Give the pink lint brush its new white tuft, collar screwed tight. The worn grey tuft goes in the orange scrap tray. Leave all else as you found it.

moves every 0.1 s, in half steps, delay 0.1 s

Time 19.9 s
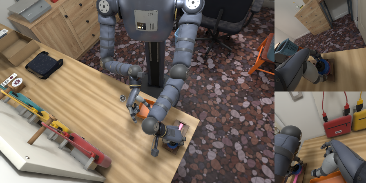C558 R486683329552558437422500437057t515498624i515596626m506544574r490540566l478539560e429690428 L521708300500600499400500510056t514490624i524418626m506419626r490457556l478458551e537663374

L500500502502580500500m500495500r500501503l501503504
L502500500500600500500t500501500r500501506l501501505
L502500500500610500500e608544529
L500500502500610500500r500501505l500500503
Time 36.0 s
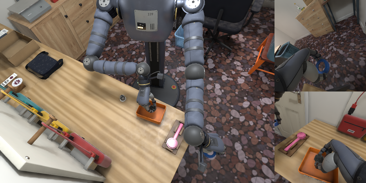C558 R499701345538591481455500411016t515525624i515566625m507545563r490542556l478542551e416663404 L561698287500600500400500502047t515485624i524423625m506422625r490457556l478458551e551655367

R496544500e501514510
R498534500e502508504
R500518500
hold
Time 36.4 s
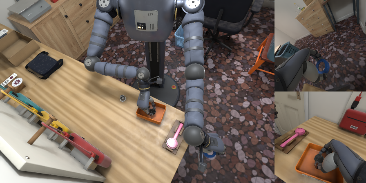C558 R498709345538591481454500411016t515525624i515566625m507545563r490542556l478542551e416666405 L561698287500600500400500502047t515485624i524423625m506422625r490457556l478458551e551656367

hold
R500500500t500513497i502488497r500501500
R500502500t500504499i501496499r500501500
Rt500499500i500501500r500499500
R500496500t500498500i500502500r500499500
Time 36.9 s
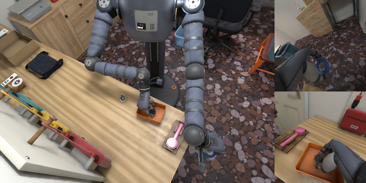C558 R498709345538591481454500411017t515524624i515567625m507545563r490543556l478542551e416666406 L561698287500600500400500502047t515485624i524423625m506422625r490457556l478458551e551656367

R500482500t501497500i500503500
R498466502t500496500i500504500
R487442507498500498500t500489500i500512500m500499505r500500503l501498502
R475430516496500496500t500482500i500519500m500498507r500499504l501497503e464474502
